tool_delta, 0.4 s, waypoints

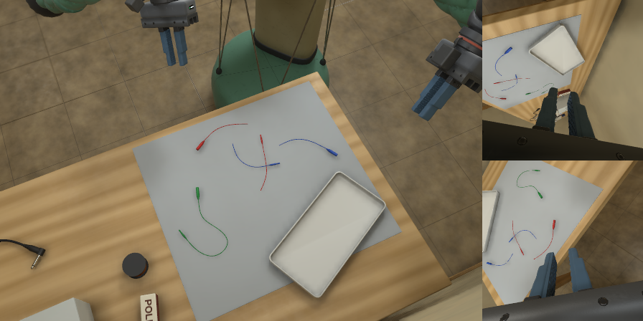R -149 760 601, 10 80 -60, -92 30 25, 19. L 326 688 424, -50 68 -54, 18 -52 -83, 16. Camera 914, -1 90 43, 100 1 0

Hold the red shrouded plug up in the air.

R514469571474488511500 L467451546516523549500
